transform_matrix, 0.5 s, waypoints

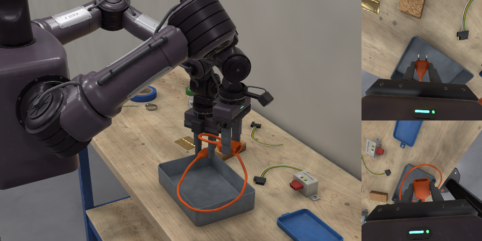R 503 -119 1071, 0 0 -100, -85 -52 0, 41. L 537 71 949, -1 0 -100, 45 -90 0, 34. Base. Camera -119 -1087 1706, 40 80 -44, 89 -46 -2
right matrix: 0.522 -0.853 -0.003 0.503 -0.853 -0.522 0.003 -0.119 -0.004 0.001 -1.000 1.071; gripper: 0.041
left matrix: 0.895 0.445 -0.008 0.537 0.445 -0.895 -0.002 0.071 -0.009 -0.002 -1.000 0.949; gripper: 0.034
base: 0.000 0.000 0.000

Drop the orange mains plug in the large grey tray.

right matrix: 0.529 -0.849 0.003 0.499 -0.849 -0.529 0.006 -0.115 -0.003 -0.006 -1.000 1.059; gripper: 0.032
left matrix: 0.891 0.455 -0.002 0.535 0.455 -0.891 0.000 0.069 -0.002 -0.001 -1.000 0.883; gripper: 0.001
